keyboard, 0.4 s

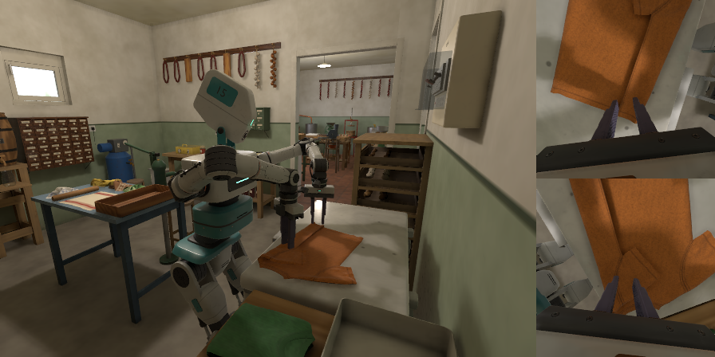R 70 480 914, 0 100 0, 50 0 -86, 33. L 223 481 1125, 0 100 0, -99 0 16, 34. Base. Camera 1388, 0 24 97, 100 1 0

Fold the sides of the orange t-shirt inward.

R> d28 r10 s24 q16 L> d29 r11 s13 e10
